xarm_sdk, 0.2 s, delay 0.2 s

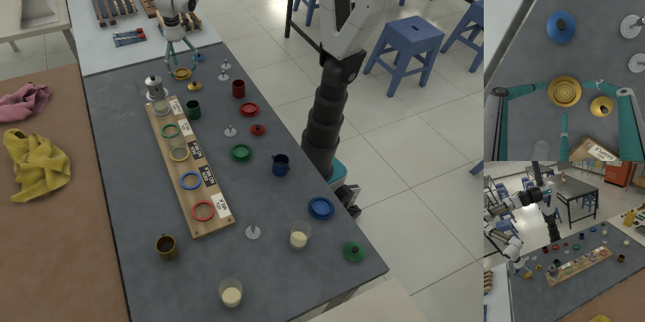R 418 -480 35, 0 0 -100, 0 100 0, 86, tips 0 -49 199, 43 24 199, -43 25 199. Base. Camera 781 655 860, -31 -54 -78, -86 51 -2
arm.set_servo_cartesian([418.1, -479.9, 34.6, 179.8, 0.1, -179.9])
arm.set_gripper_position(419)
arm.move_thumb(0.0, -49.4, 199.0)
arm.move_index(43.2, 24.4, 199.2)
arm.move_middle(-42.9, 24.6, 199.2)
base.move(0.0, 0.0, 0.0)

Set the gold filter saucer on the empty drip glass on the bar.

arm.set_servo_cartesian([418.4, -479.1, 24.3, 179.9, 0.1, -179.9])
arm.set_gripper_position(310)
arm.move_thumb(0.0, -37.2, 199.0)
arm.move_index(32.3, 18.7, 199.2)
arm.move_middle(-32.0, 18.4, 199.2)
base.move(0.0, 0.1, 0.0)
